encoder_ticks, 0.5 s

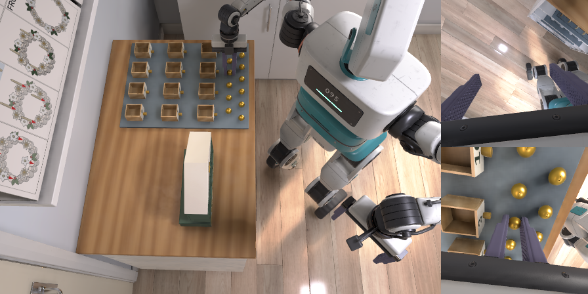R joints 99 139 -111 138 -96 77 -49, 169 -428 877, 15 17 -97, -74 67 0, 21. L joints -16 130 39 103 131 -96 35, 377 315 1183, 0 0 -100, 0 -100 0, 128. Torso joints 378. Base. Camera 709 231 2126, -22 -32 -92, -77 64 -3
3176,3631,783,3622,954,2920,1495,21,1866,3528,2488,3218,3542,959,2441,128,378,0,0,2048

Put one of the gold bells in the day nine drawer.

3139,3546,941,3601,1072,2977,1551,0,1863,3528,2487,3221,3540,963,2442,128,380,0,0,2048
